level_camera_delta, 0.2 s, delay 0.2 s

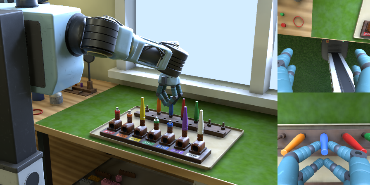R 120 576 1522, 0 100 0, 84 0 -54, 8, tips 19 -11 130, 19 13 130, -19 6 128, -19 -7 128. L -360 352 1480, 0 100 0, 89 0 -46, 112, tips 19 66 131, 19 -66 131, -19 -66 131, -19 66 131. Base. Camera 1439, 0 33 94, 100 1 0

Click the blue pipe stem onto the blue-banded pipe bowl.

R499490500500500500492t500518491i500472485m500479488r500521488 L500500500 B500500500
